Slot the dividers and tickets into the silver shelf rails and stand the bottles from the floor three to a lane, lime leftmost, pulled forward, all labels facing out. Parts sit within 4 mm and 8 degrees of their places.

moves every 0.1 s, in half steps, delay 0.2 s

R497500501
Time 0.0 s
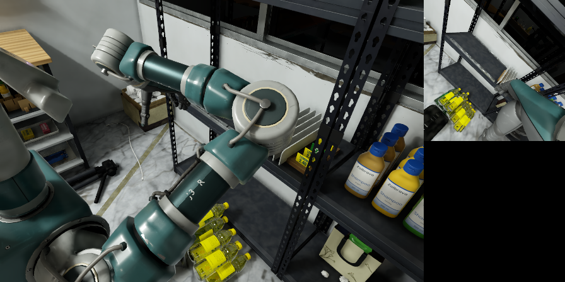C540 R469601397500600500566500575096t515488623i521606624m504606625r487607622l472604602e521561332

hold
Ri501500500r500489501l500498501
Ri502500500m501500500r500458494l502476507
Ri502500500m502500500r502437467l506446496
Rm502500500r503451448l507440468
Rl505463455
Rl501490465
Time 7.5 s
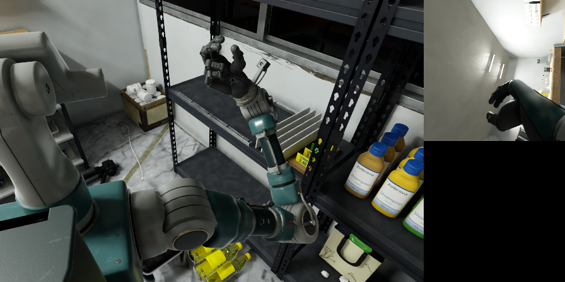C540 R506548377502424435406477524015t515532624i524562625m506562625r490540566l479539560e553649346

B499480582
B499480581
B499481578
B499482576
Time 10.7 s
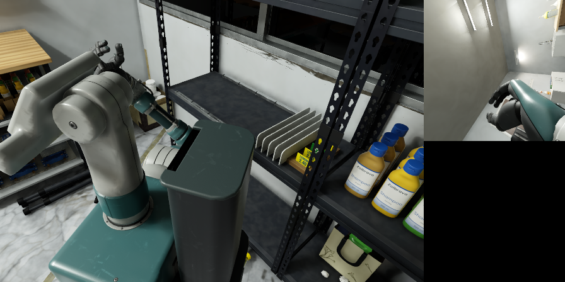C540 R442561403552424462423477440015t515532624i524562625m506562625r490540566l479539560e495662421

hold
hold
hold
R518504517494506503500
R537506540488514505500
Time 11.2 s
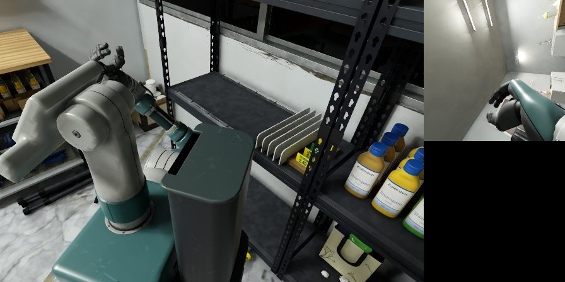C540 R442561403552424462423477440015t515532624i524562625m506562625r490540566l479539560e494662421

R556508563482522508500e527538462
R571512576478528510500e528542456
R579516583475530511500e524544451
R581516584472530512500e518542453
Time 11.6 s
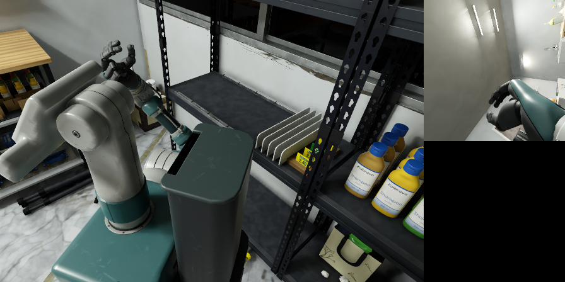C540 R449562411551422463419470450015t515532624i524562625m506562625r490540566l479539560e498667416

R582518582470530512500e513538454
R583520581468528511500e509534457
R584522579466528510500e508530458
R586524576463528511500e506528462
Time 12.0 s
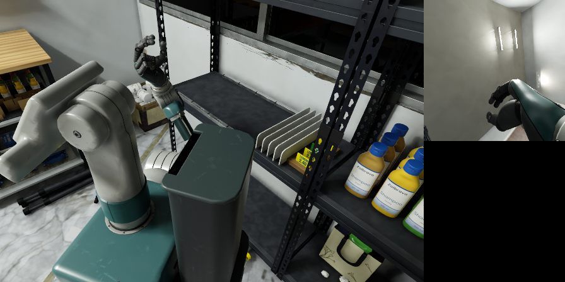C540 R466566430550420467413455477015t515532624i524562625m506562625r490540566l479539560e502676406

R588528572463526511500e503526463
R587530569462524510500e502522464
R588532568459522511500e500520465
R589536561457522510500e499520467
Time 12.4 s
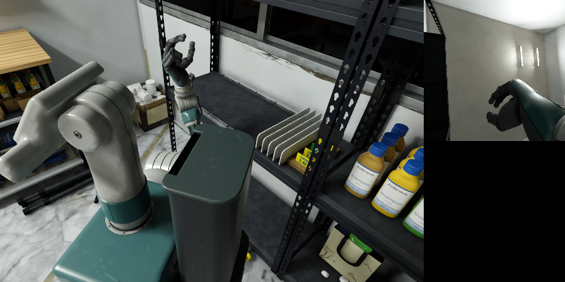C540 R485571447551417478416447509015t515532624i524562625m506562625r490540566l479539560e504682398

R590540555454518510500e500520465
R591542551452516511500
R592546545450514510500
R592550537446510510500
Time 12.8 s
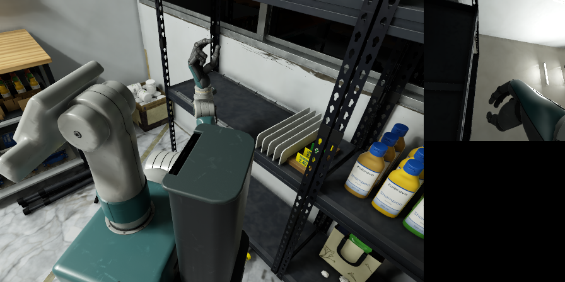C540 R508580463556417499425449542015t515532624i524562625m506562625r490540566l479539560e504687388

R593554527442504512500
R591558519441502514500
R587560509443498515500
R584560503442496517500e531496474
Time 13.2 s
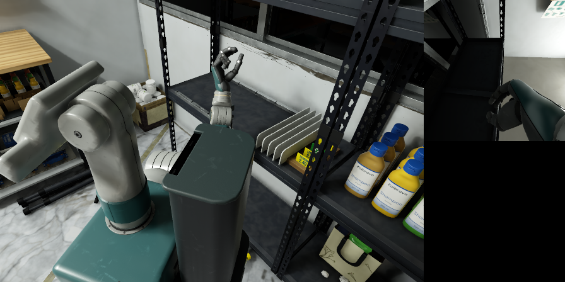C540 R529592472564428528433465565015t515532624i524562625m506562625r490540566l479539560e505690380

R584558498441494519500e540490484
R581556496441494521500e549480492
R576554496444494525500e557472498
R572552496446494529500e563464502
